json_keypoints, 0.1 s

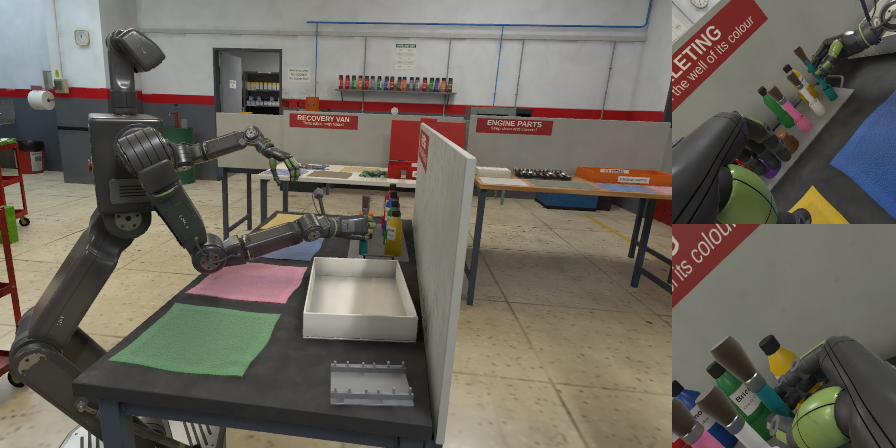R 691 -177 118, 76 61 -23, 65 -75 15, 9, tips 14 34 124, 21 59 126, 4 58 125, -12 54 121, -28 54 110. L 568 194 200, 17 -26 -95, -51 80 -31, 48, tips 15 -15 125, 21 -79 125, 4 -78 125, -12 -79 121, -28 -81 109. Base. Camera -73 -1372 481, 47 85 -25, 88 -47 4
{"right": {"points": [600.2, -250.5, 145.3, 681.6, -166.2, 115.9, 700.6, -188.0, 120.3], "thumb": [14.2, 34.1, 124.0], "index": [20.7, 58.6, 125.6], "middle": [3.6, 58.0, 125.2], "ring": [-12.4, 53.5, 121.4], "little": [-27.9, 54.4, 109.6]}, "left": {"points": [547.6, 226.1, 313.6, 550.7, 221.8, 189.0, 585.4, 167.1, 210.4], "thumb": [15.3, -15.3, 124.5], "index": [20.7, -78.6, 125.4], "middle": [3.7, -78.4, 125.3], "ring": [-12.2, -78.8, 121.3], "little": [-27.6, -81.3, 109.0]}, "base": [0.0, 0.0, 0.000]}

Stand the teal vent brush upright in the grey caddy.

{"right": {"points": [600.6, -250.3, 136.2, 685.0, -169.3, 107.5, 697.9, -184.3, 110.5], "thumb": [13.6, 50.4, 118.2], "index": [19.9, 47.9, 121.8], "middle": [3.8, 52.5, 123.3], "ring": [-11.7, 50.9, 120.6], "little": [-27.8, 54.4, 109.7]}, "left": {"points": [547.7, 226.6, 313.6, 550.8, 222.0, 189.1, 585.3, 167.6, 210.4], "thumb": [15.3, -15.5, 124.5], "index": [20.7, -79.3, 125.5], "middle": [3.5, -78.6, 125.4], "ring": [-12.1, -79.7, 122.0], "little": [-27.5, -81.3, 108.9]}, "base": [0.1, -0.1, 0.000]}
